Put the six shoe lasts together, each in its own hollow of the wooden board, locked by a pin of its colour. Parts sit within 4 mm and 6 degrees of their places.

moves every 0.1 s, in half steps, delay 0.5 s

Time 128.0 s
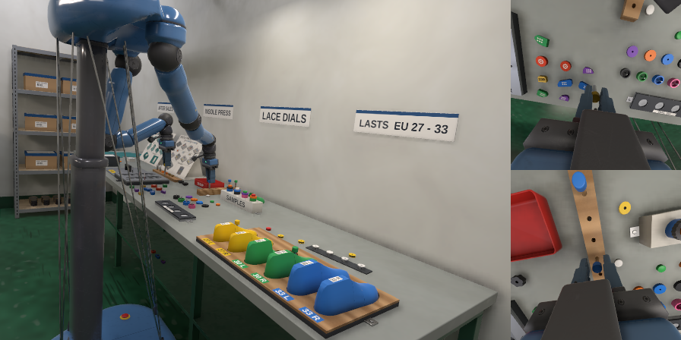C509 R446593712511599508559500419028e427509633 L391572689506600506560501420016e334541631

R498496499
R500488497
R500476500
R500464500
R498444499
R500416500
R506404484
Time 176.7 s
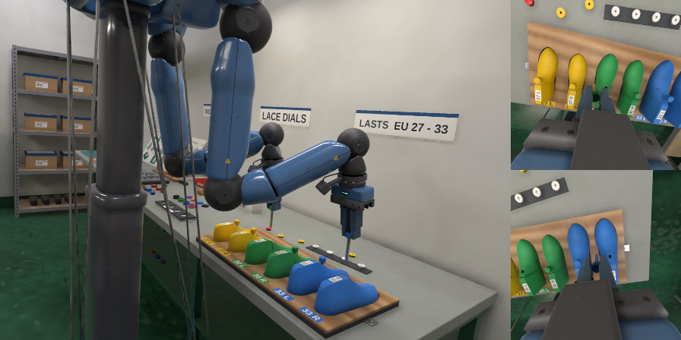C509 R568569453514599509560499420016e487544441 L522570509513599509560499420016e442542524

hold
hold
hold
hold
hold
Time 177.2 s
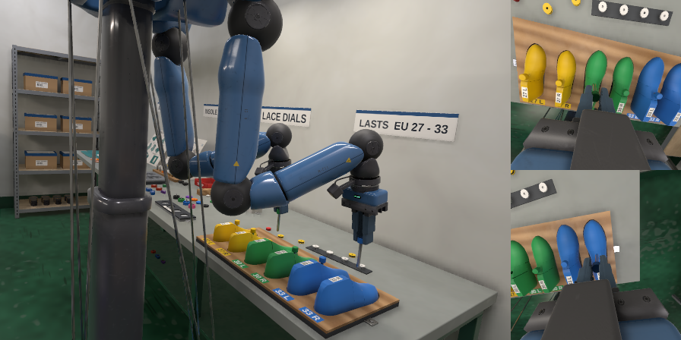C509 R572569446514599509560498420016e491544434 L526570502513599509560499420016e447542516

hold
hold
hold
hold
R490510494500502503500 L493514496500502503500
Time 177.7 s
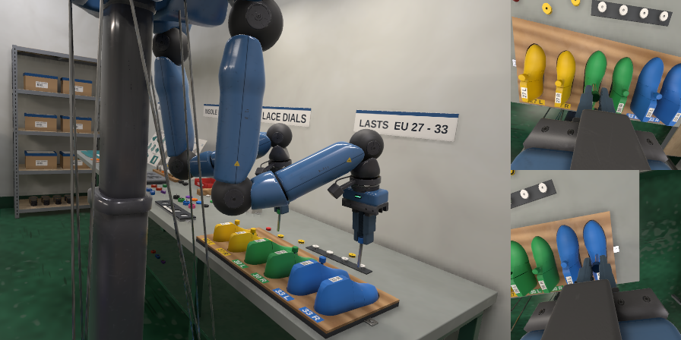C509 R572569447514599508560498420016e492544434 L526570503513599508560499420016e447542516

R479520487500504506500 L488528492499504504500
R485514490 L490522494
R495504496
hold
hold
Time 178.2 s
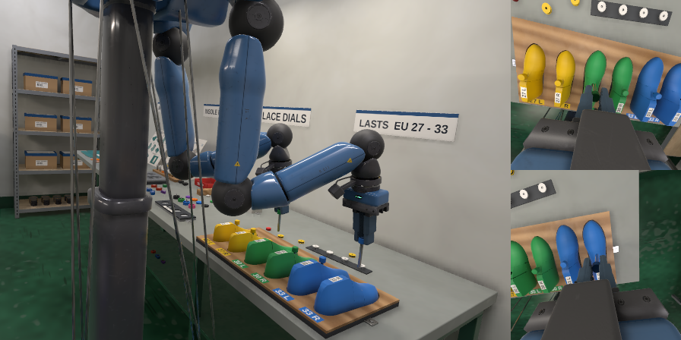C509 R572569446514599508560498420016e492544434 L527571502513599509560499420016e447542516

hold
hold
hold
hold
hold
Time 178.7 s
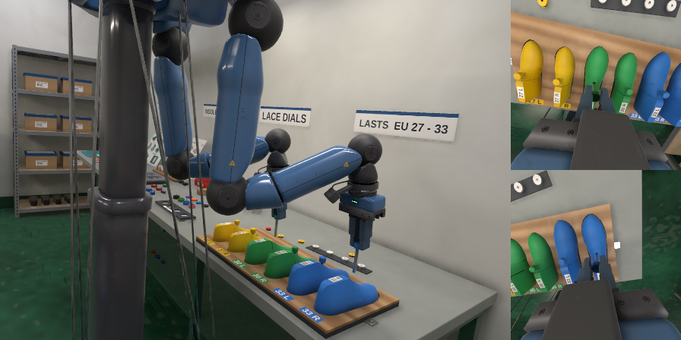C509 R569572445511599508559500419016e489544434 L525575501512599508559500419016e445543517

R493510496 L497510497
R488522495 L494520498497500500500
R490520496498500499500 L494520498
R496512499 L498514499498500499500
R498512499 L500512500
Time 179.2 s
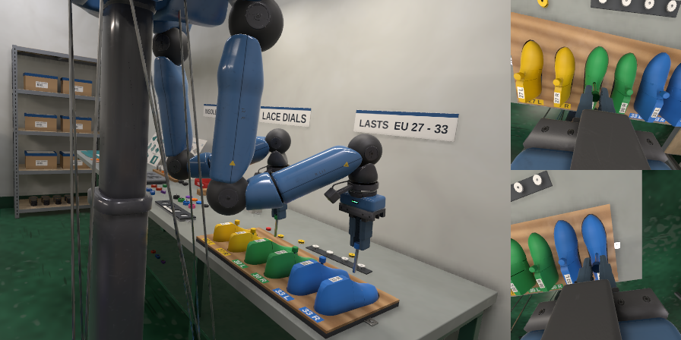C509 R570572445511599508559500419016e489544434 L525575501512599508559500419016e445543517

R500512500 L500512500
R500512500 L500512500
R500510500 L500510500
R500506500 L500506500
hold
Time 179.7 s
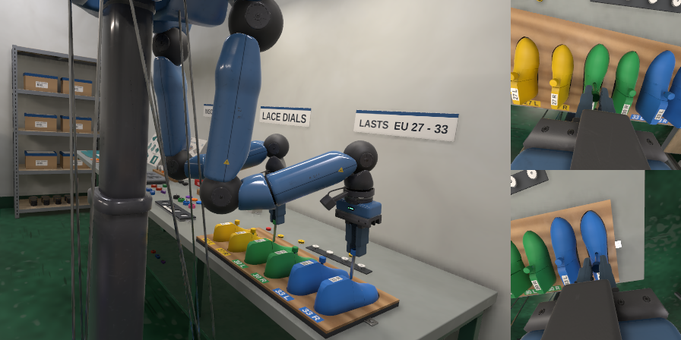C509 R568576444512599508559499419016e485543434 L524579501512599506559498419016e443543517

hold
hold
hold
hold
hold
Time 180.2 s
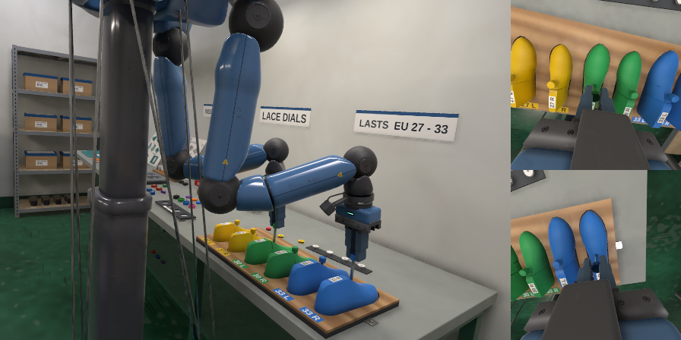C509 R568579444512599508559499419016e484543433 L524581501512599506559498419016e442543517

L499500502
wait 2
L500498500
R500510500 L500506500
R500528500 L500522500
R500536500 L500530500
R499528502 L500526500
R499522502 L500522500
R500524500 L500522500
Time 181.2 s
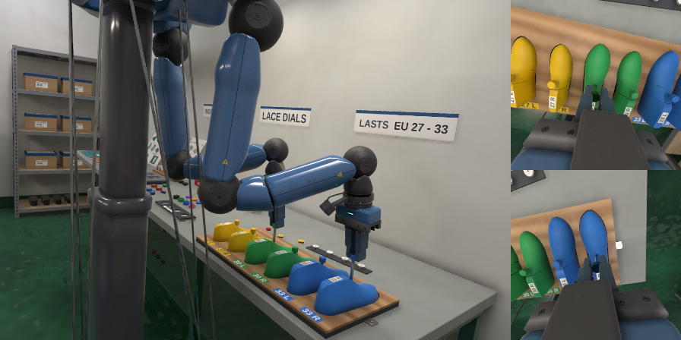C509 R568579444512599508559499419016e484543433 L524582501512599506559498419016e442543517

R498524499 L500520500
R500518500 L500516500
R500510500 L500510500
hold
hold
